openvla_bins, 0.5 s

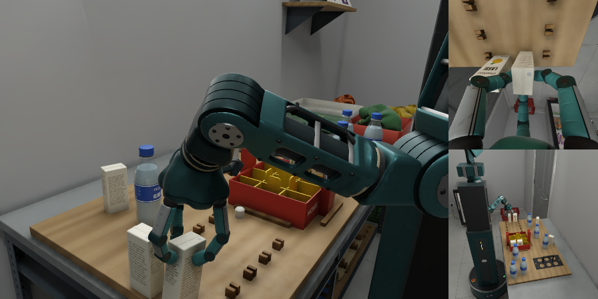R -64 149 509, -20 93 30, 35 35 -87, 29, tips 0 -24 152, 22 13 152, -16 9 149. Base. Camera 434, 3 -95 -32

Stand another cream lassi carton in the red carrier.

143 53 133 128 152 135 24 128 134 123 121 124 120 132 126 125 128 128 128
